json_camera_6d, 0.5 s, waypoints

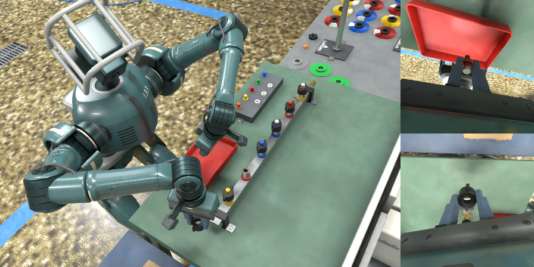R -5 222 924, 11 66 74, -94 -18 30, 31. L 16 51 1144, -20 48 86, -55 67 -50, 18. Base. Camera 986, -11 -66 -74
{"right": {"position": [-0.005, 0.222, 0.924], "rotation": [-0.335, 0.727, -0.599, -0.936, -0.183, 0.302], "gripper": 0.031}, "left": {"position": [0.016, 0.051, 1.144], "rotation": [0.809, 0.572, -0.132, -0.553, 0.666, -0.501], "gripper": 0.018}, "base": [0.000, 0.000, 0.000]}

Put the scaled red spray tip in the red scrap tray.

{"right": {"position": [-0.006, 0.223, 0.924], "rotation": [-0.335, 0.727, -0.600, -0.936, -0.183, 0.302], "gripper": 0.000}, "left": {"position": [-0.003, 0.049, 1.160], "rotation": [0.781, 0.623, -0.035, -0.553, 0.665, -0.501], "gripper": 0.008}, "base": [0.000, 0.000, 0.000]}
